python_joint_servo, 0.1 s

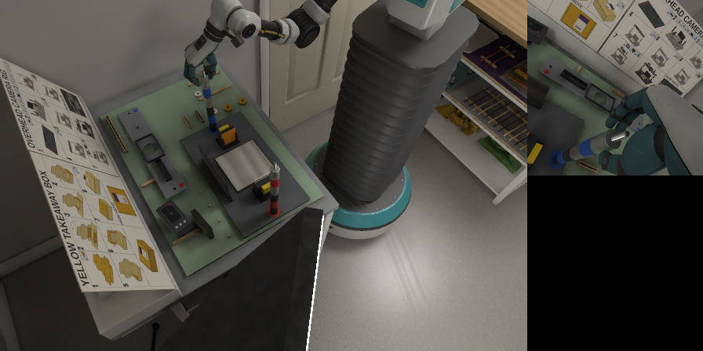R joints 36 15 92 4 -92 15, 577 -356 1073, 0 0 -100, 95 -32 0, 28, tips 14 25 124, 24 68 125, 7 67 125, -10 42 56, -22 42 51. Torso joints 447. Base. Camera 1094 392 1948, -38 -37 -85, -69 73 -1
arm.servo_j([0.626, 0.264, 1.604, 0.069, -1.606, 0.257])
arm.gripper.move(0.028)
arm.move_thumb(0.014, 0.025, 0.124)
arm.move_index(0.024, 0.068, 0.125)
arm.move_middle(0.007, 0.067, 0.125)
arm.move_ring(-0.010, 0.042, 0.056)
arm.move_little(-0.022, 0.042, 0.051)
torso.move(0.447)
base.move(0.000, 0.000, 0.000)

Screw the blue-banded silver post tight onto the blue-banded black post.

arm.servo_j([0.637, 0.420, 1.588, 0.543, -1.585, -0.164])
arm.move_thumb(0.014, 0.024, 0.125)
arm.move_middle(0.007, 0.068, 0.125)
arm.move_ring(-0.010, 0.041, 0.060)
arm.move_little(-0.021, 0.039, 0.055)
